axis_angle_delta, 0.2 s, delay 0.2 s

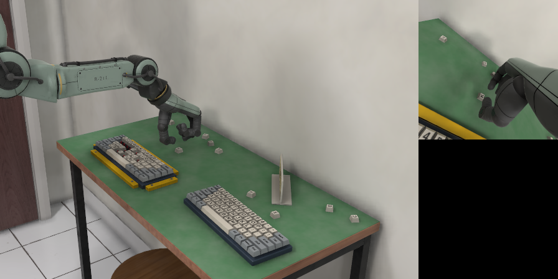R 521 333 30, 0 -2 -100, 85 53 -1, 11, tips 22 35 129, 24 78 131, 8 52 89, -13 48 79. Base. Camera 506 -1043 650, 6 91 -41, 100 -7 1

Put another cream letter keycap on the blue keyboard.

position: 0.1 -0.3 -1.3; rotation: 0.86 0.51 -0.08 10.7; gripper: 1.2; thumb: 0.0 0.0 0.0; index: 0.0 0.0 0.0; middle: 0.0 0.0 0.0; ring: 0.0 0.0 -0.1
base: 0.0 0.0 0.0
